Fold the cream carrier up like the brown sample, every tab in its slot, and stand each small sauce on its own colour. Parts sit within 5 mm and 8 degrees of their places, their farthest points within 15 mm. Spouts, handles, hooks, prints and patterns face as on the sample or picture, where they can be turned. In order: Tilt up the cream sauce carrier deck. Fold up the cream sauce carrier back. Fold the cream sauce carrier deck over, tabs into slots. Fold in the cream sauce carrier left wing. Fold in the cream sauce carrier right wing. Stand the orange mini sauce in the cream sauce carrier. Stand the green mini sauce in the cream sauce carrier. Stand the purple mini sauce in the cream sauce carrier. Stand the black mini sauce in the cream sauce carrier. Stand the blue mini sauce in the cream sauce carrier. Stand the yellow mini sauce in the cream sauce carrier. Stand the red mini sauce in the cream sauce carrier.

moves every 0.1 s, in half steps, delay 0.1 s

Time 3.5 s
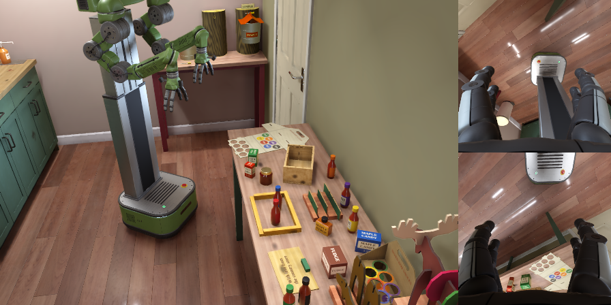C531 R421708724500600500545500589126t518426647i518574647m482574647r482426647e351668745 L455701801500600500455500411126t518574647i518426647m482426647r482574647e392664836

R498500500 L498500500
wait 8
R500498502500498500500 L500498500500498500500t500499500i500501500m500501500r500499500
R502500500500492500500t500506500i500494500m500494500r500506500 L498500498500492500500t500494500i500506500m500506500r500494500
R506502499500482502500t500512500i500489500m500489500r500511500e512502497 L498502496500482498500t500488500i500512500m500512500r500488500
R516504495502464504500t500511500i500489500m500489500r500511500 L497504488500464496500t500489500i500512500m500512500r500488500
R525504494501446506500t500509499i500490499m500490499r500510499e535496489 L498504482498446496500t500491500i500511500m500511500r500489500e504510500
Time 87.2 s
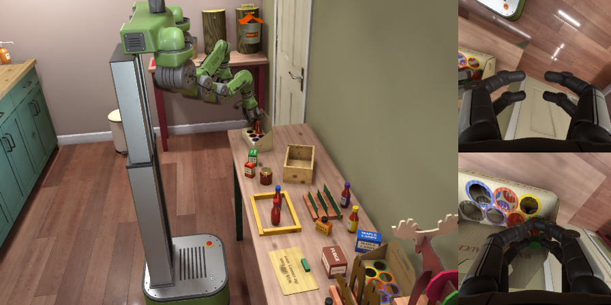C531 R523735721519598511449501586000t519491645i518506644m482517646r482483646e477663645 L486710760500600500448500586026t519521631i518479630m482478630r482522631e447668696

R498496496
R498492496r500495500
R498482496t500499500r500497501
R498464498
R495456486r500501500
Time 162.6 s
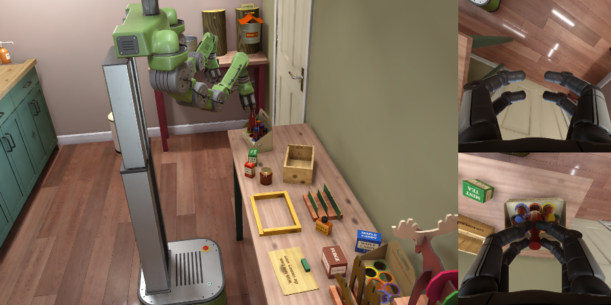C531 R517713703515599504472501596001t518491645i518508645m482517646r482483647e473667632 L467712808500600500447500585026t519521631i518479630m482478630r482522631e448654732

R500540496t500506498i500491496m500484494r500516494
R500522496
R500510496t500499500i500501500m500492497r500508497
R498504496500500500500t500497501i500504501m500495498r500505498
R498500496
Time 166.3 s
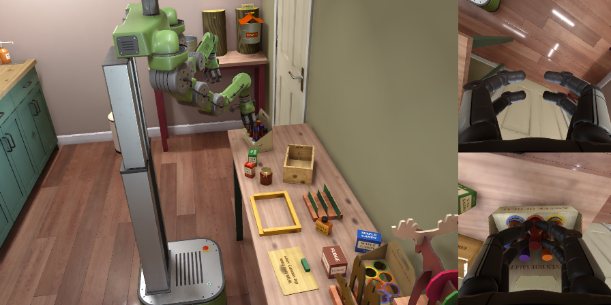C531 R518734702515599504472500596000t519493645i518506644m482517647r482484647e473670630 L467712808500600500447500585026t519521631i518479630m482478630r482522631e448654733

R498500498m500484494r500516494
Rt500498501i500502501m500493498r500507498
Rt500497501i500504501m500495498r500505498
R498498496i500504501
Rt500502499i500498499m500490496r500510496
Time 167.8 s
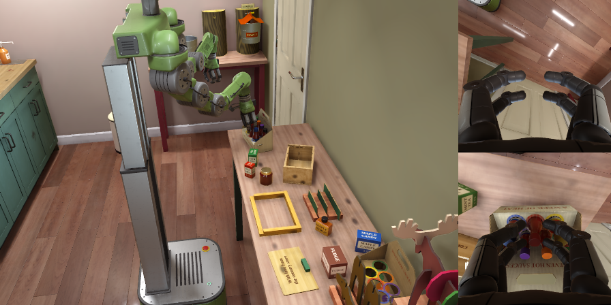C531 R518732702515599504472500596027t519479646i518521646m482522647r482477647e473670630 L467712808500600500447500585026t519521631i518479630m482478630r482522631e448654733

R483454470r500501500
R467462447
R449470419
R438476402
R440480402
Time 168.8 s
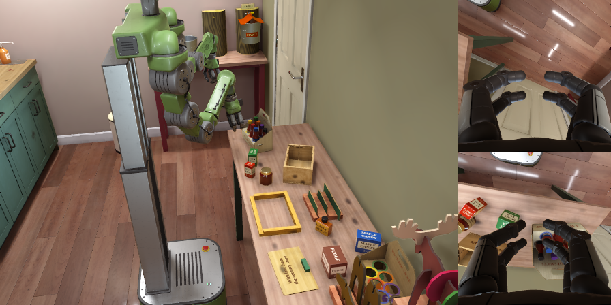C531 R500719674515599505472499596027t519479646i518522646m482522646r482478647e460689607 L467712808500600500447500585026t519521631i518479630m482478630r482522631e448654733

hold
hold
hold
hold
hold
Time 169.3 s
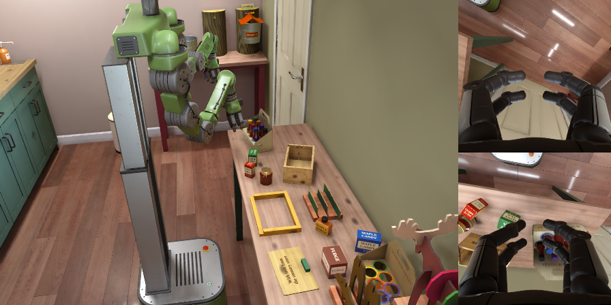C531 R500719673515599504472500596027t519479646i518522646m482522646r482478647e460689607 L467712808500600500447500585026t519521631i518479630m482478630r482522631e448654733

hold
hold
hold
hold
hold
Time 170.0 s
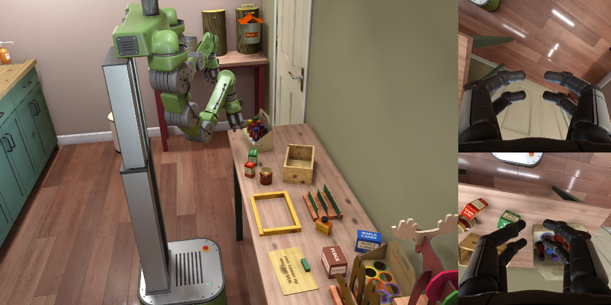C531 R500719674515599504472500596027t519479646i518522646m482522646r482478647e460689607 L467712808500600500447500585026t519521631i518479630m482478630r482522631e448654733

done
